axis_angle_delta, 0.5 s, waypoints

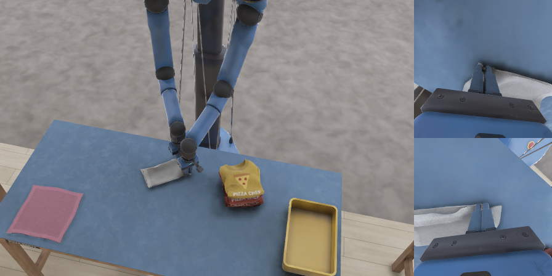R 445 -35 18, 1 1 -100, -67 74 0, 5. L 524 29 25, -6 -6 -100, 67 -74 0, 8. Base. Camera 1656 352 1691, -63 -13 -77, -21 98 1

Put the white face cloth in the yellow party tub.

right position: -0.3 0.1 0.6; rotation: -0.22 -0.22 -0.95 4.5; gripper: 0.2
left position: 0.0 0.0 0.0; gripper: 0.5
base: 0.0 0.0 0.0
